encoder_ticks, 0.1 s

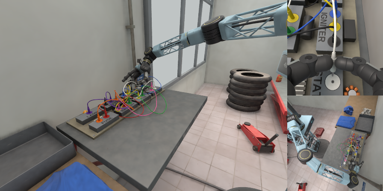R joints 53 90 63 45 -20 77 -14, 856 -304 76, 16 73 -67, 98 -21 0, 2, tips 0 -16 159, 30 97 176, 0 9 160, -30 94 177. Torso joints 630. Base. Camera 416 526 378, 39 -84 -39, -91 -40 -5
2654,3077,2765,2558,1815,2926,1886,2,0,-16,159,30,97,176,0,9,160,-30,94,177,630,0,0,2048

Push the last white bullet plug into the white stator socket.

2651,3085,2762,2542,1814,2933,1877,0,0,-3,151,30,97,176,0,-9,148,-30,94,177,630,0,0,2048
